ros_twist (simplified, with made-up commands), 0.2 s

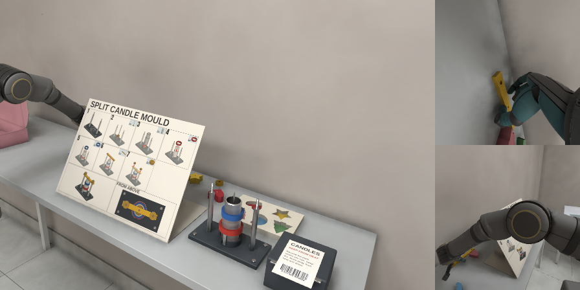R 654 -164 802, -15 -53 -84, 96 -27 0, 17, tips 14 19 90, 14 60 91, 5 36 62. Base. Camera -358 -777 1313, 91 22 -36, 26 -96 7

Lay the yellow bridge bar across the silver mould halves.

twist: {linear: {x: -0.018, y: -0.056, z: -0.008}, angular: {x: 0.00, y: 0.00, z: 0.00}}
gripper: {position: 0.018}
thumb: {thumb_x: 0.000, thumb_y: -0.018, thumb_z: 0.005}
index: {index_x: -0.004, index_y: 0.017, index_z: 0.004}
middle: {middle_x: 0.000, middle_y: 0.000, middle_z: 0.014}
cmd_vel: {linear: {x: 0.000, y: 0.000}, angular: {z: 0.00}}
